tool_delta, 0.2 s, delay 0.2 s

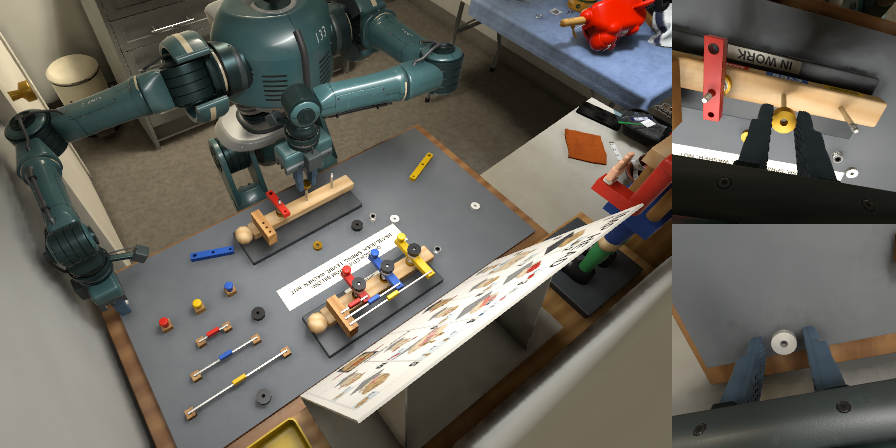R -423 814 397, 0 100 0, 58 0 -81, 35. L -52 718 644, 1 100 0, 82 -1 57, 21. Base. Camera 1699, 2 80 59, 100 -2 0

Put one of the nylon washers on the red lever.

R500500502500500500500 L500500515501500500479 B500500500
